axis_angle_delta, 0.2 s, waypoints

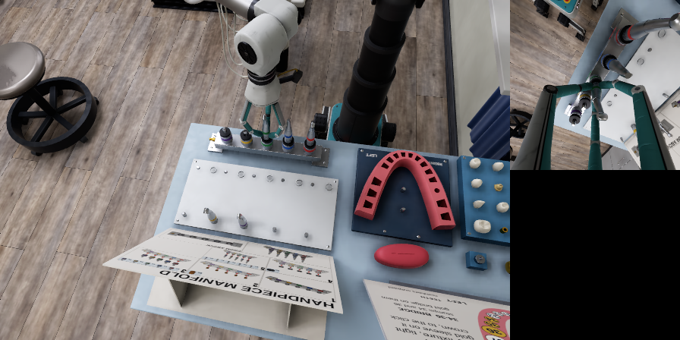R 417 -287 88, 4 1 -100, 100 2 4, 15, tips 0 -11 199, 13 8 199, -12 8 199. Base. Camera 905 -146 868, -42 -17 -89, -22 97 -8

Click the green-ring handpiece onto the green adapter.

position: 0.0 0.0 0.0; gripper: 0.0; thumb: 0.0 0.6 -0.2; index: -1.0 -0.4 -0.3; middle: 0.8 -0.5 -0.3
base: 0.0 0.0 0.0
